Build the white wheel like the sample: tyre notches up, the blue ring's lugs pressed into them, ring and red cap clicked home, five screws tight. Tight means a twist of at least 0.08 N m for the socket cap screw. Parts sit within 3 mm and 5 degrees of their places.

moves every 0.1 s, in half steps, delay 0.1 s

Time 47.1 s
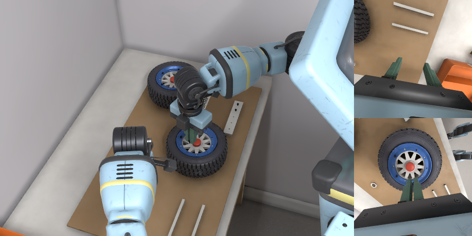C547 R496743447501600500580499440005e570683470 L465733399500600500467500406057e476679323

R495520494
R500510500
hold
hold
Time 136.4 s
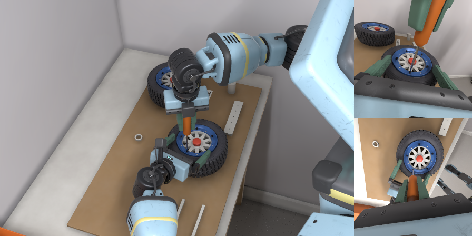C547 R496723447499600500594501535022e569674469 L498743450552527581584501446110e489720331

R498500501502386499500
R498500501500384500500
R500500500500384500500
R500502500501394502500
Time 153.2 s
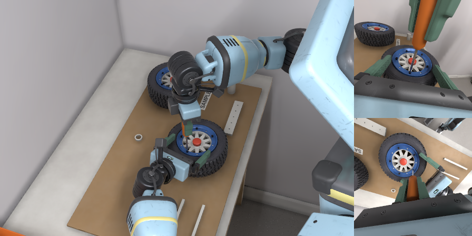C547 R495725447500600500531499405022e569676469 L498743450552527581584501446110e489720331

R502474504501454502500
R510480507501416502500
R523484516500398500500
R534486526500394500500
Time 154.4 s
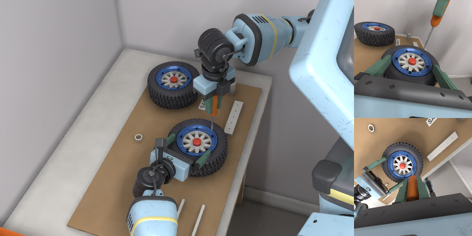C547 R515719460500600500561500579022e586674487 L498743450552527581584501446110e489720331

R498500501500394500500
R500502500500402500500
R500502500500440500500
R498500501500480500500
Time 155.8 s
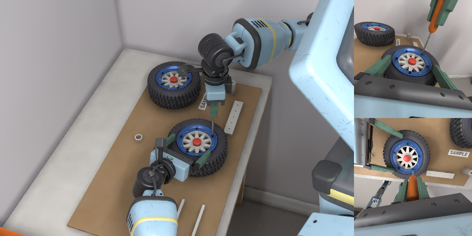C547 R515724460500600500498500600022e586677487 L498743450552527581584501446110e489720331

R500512500500508500500
R498508501500546500500
R498506501500586500500
R499506503500602500500
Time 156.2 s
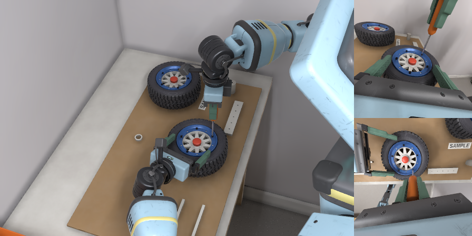C547 R515724460500600500531500595022e586677487 L498743450552527581584501446110e489720331

R499506503498606501500
R499506503498610501500
R498506501499610498500
R498506501499608498500
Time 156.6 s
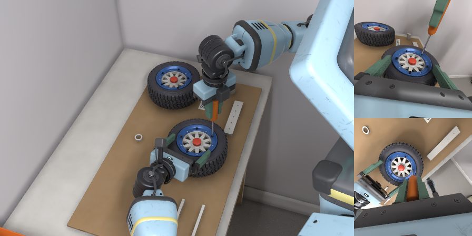C547 R515724460500600500594500533022e586678487 L498743450552526581584501446110e489720331

R498506501500608500500
R498506501500608500500
R499506503500608500500
R499506503500608500500
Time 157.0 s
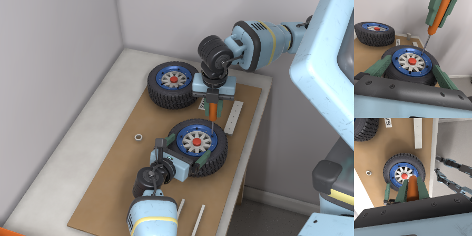C547 R515724460500600500589500454022e586678487 L498743450552526581584501446110e489720331

R499506503500610500500
R499506503500610500500
R498506501500608500500
R498506501500608500500
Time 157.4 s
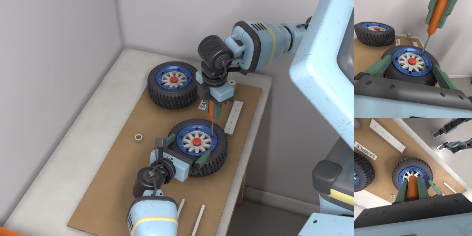C547 R515724460500600500536500407022e586679487 L498743450552526581584501446110e489720331

R498506501500600500500
R499506503500564500500
hold
hold
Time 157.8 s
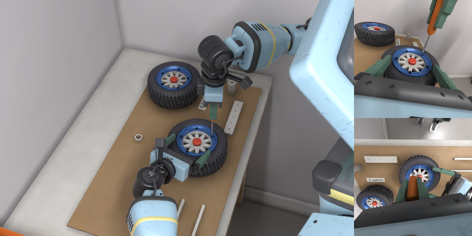C547 R515724460500600499489500401022e586680487 L498743450552526581584501446110e489720331

R498506501500502500500
hold
hold
R499498503501488502500
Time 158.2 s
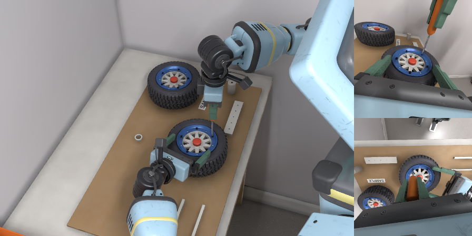C547 R515724460500600500488500401022e586680487 L498743450552527581584501446110e489720331

R499492503501472502500
R498490501500442500500
R500496500500412500500
R500500500500398500500
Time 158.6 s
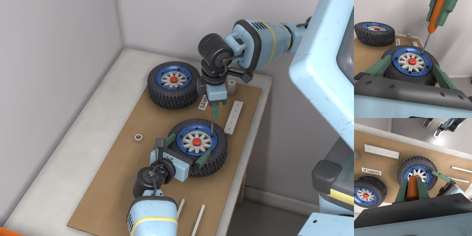C547 R515723460500600500531500405022e586679487 L498743450552527581584501446110e489720331

R500500500500396500500
R498500501501398502500
R498502501501396502500
R500502500500394500500
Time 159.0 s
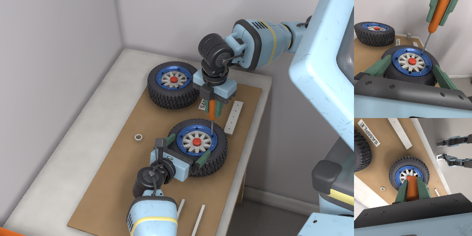C547 R515723460500600500593500464022e586678487 L498743450552527581584501446110e489720331

R500500500502396499500
R498500501502396499500
R498500501500396500500
R500502500500398500500
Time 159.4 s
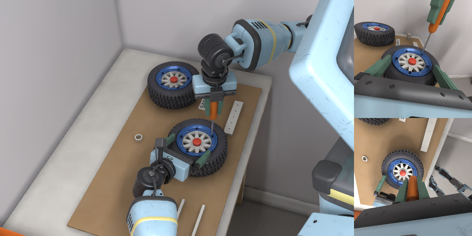C547 R514723460500600500594500533022e586678487 L498743450552527581584501446110e489720331

R501502502500398500500
R501500502500396500500
R498500501500396500500
R500502500501396502500
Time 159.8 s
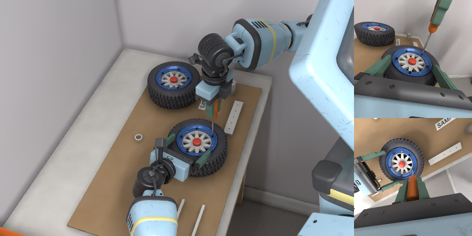C547 R514723460500600500534500594022e586677487 L498743450552527581584501446110e489720331

R500502500501402502500
R501508502500442500500
R498514501500488500500
R498512501500544500500
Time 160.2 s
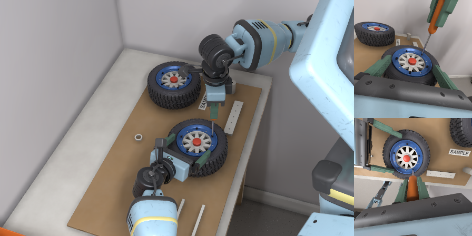C547 R515724460500600500505500600022e587678487 L498743450552527581584501446110e489720331

R498506501499590498500
R498506501499610498500
R498506501500612500500
R498506501500612500500
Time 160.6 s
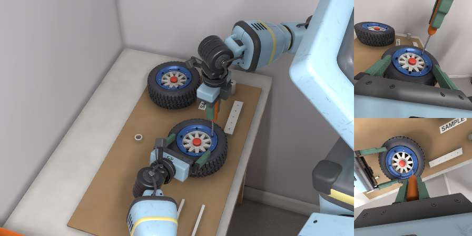C547 R515725460500600500575500566022e586679487 L498743450552527581584501446110e489720331

R499506503500614500500
R499506503500614500500
R499506503500614500500
R498506501500614500500
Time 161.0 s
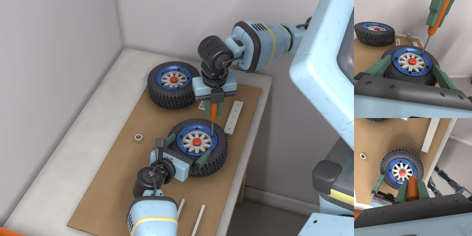C547 R515725460500600500600500498022e586679487 L498743450552526581584501446110e489720331

R498506501500614500500
R498506501500614500500
R499506503500614500500
R499506503500612500500
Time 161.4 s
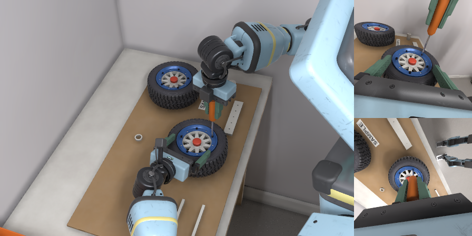C547 R515725460500600500555500417022e586680487 L498743450552526581584501446110e489720331

R499506503500614500500
R499506503500614500500
R498506501500614500500
R498506501500614500500
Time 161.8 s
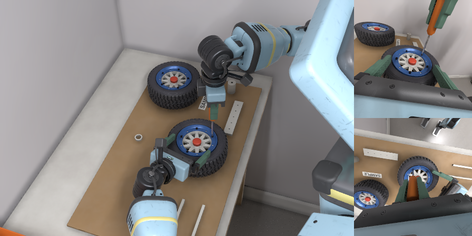C547 R515725460500600499484499401022e586682487 L498743450552526581584501446110e489720331

R498506501500614500500e503500501
R498506501500612500500
R498506501500614500500
R498506501500614500500
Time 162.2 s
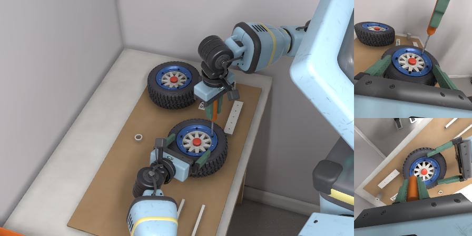C547 R515725460500600499415500447022e586682487 L498743450552527581584501446110e489720331

R499506503500614500500
R499506503500618500500
R498506501500620500500
R498506501500610500500
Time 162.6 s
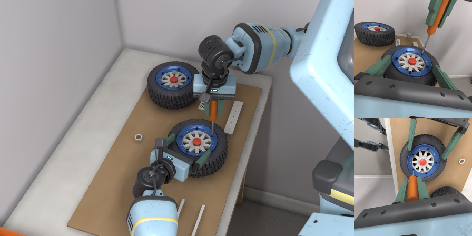C547 R515725460500600499405500532022e586683486 L498743450552527581584501446110e489720331

R498506501500570500500
hold
hold
R499506503500502500500
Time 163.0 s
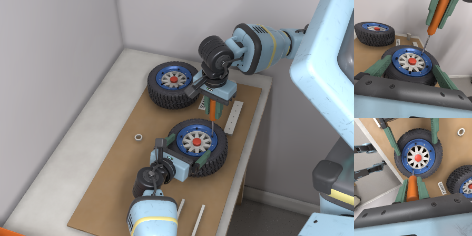C547 R515725460500600500419500559022e586684486 L498743450552526581584501446110e489720331

R499502503500500500500
R498496501500490500500
R500490500502474499500
R500490500503438501500
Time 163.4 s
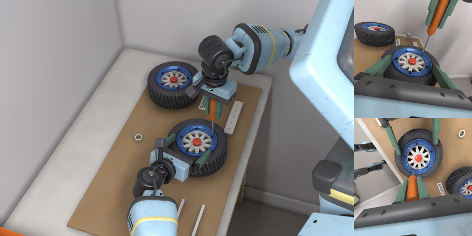C547 R515724460500600500414500551022e586683486 L498743450552526581584501446110e489720331

R498496501501402502500
R499500503500388500500
R498502501500386500500
R500502500500386500500
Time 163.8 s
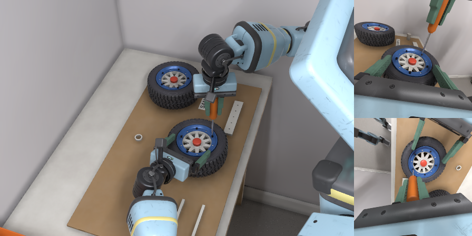C547 R515723460500600500404500474022e586682487 L498743450552527581584501446110e489720331

R500500500500386500500
R498500501501386502500
R498500501501386502500
R500500500500384500500
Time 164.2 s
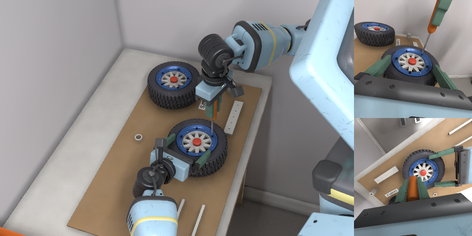C547 R515723460500600500469500405022e586681487 L498743450552527581584501446110e489720331

R500502500500386500500
R498502501501386502500
R499500503501384502500
R499500503502384499500
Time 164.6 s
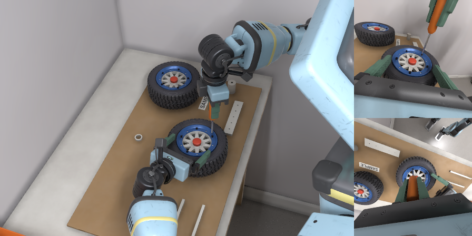C547 R515723460500600500544500410022e586680487 L498743450552527581584501446110e489720331

R500502500502386499500
R500502500500386500500
R498500501500386500500
R498500501500384500500
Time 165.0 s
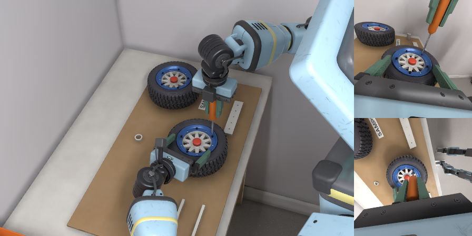C547 R515724460500600500597500476022e586679487 L498743450552527581584501446110e489720331

R500500500500384500500
R500500500500386500500
R498500501501384502500
R498500501501384502500
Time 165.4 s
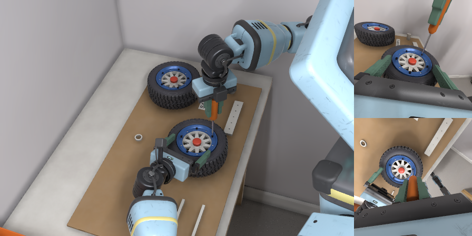C547 R514723460499600500573500568022e586678487 L498743450552527581584501446110e489720331

R501500502500386500500
R500500500500386500500
R498502501502394499500
R500510500502432499500
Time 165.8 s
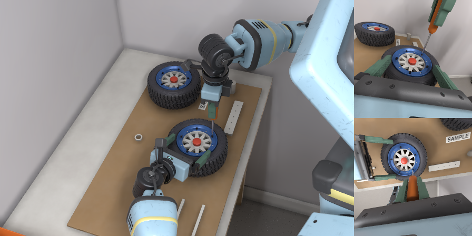C547 R514723460500600500508500600022e586678487 L498743450552527581584501446110e489720331

R501516502500484500500
R499512503500544500500
R498506501500590500500
R498506501500608500500
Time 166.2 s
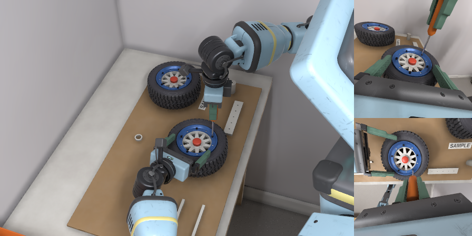C547 R515725460500600500531500595022e586679487 L498743450552527581584501446110e489720331

R498506501500614500500
R499506503500614500500
R499506503498612501500
R499506503498612501500
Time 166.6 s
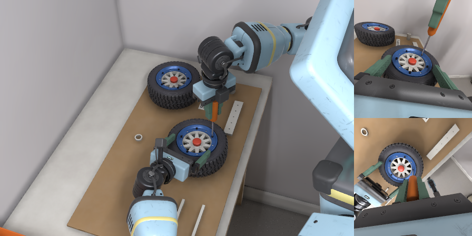C547 R515725460500600500592500539022e586680487 L498743450552526581584501446110e489720331

R498506501500614500500
R498506501500614500500
R498506501500614500500
R499506503500614500500
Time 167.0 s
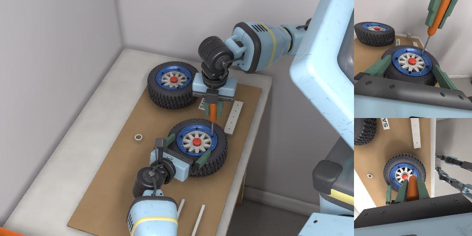C547 R515725460500600500590500456022e586681487 L498743450552526581584501446110e489720331

R499506503500614500500
R499506503500614500500
R498506501500614500500
R498506501500616500500
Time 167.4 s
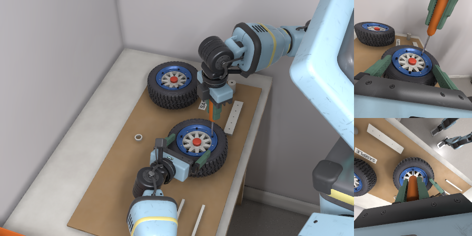C547 R515725460500600500526500403022e586682487 L498743450552526581584501446110e489720331

R499506503500616500500
R499506503500618500500
R499506503500616500500
R499506503499616498500
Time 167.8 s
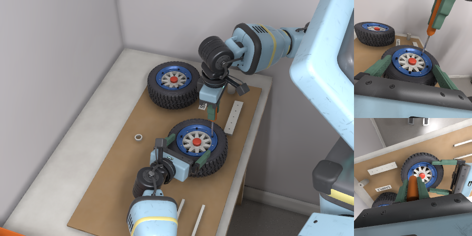C547 R515725460500600499434499425022e586683487 L498743450552526581584501446110e489720331

R498506501499618498500
R498506501500618500500
R500506500500620500500e500502500
R499506503500620500500
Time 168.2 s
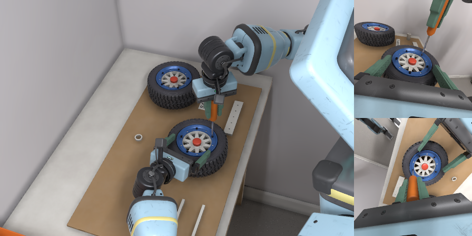C547 R515725460500600500400500493022e586684486 L498743450552527581584501446110e489720331

R498506501499618498500
R498506501499604498500
R498506501500558500500
R499506503500520500500
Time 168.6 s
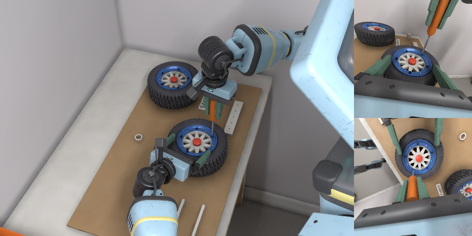C547 R515725460500600500418500558022e586685486 L498743450552527581584501446110e489720331

hold
hold
R500498500502490499500
R500490500502472499500
